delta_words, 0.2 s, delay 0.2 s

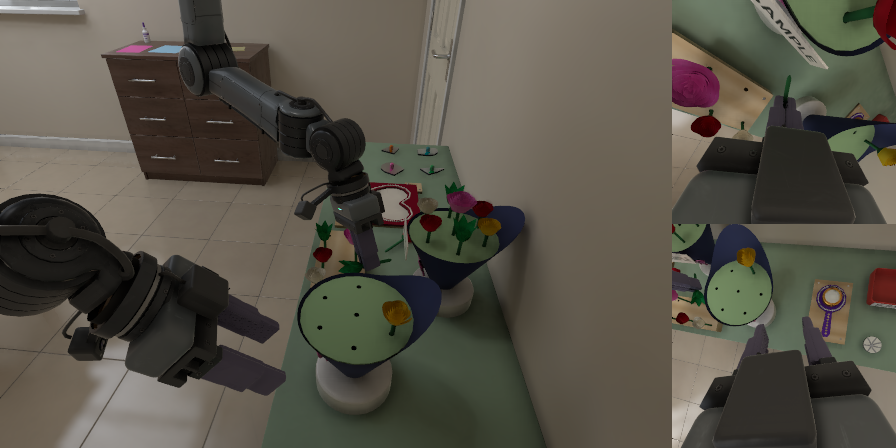R -70 325 238, 67 73 15, 22 0 -98, 50. L 60 438 512, 27 93 -26, 36 -34 -87, 5. Base. Camera 559, 0 58 82, 100 0 0

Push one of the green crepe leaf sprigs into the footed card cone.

R right 23 up 39 away 31 tipnear 2 ccw 12 tipright 11 L left 34 up 60 away 21 tipnear 13 ccw 11 tipright 3 open 2 B500500500
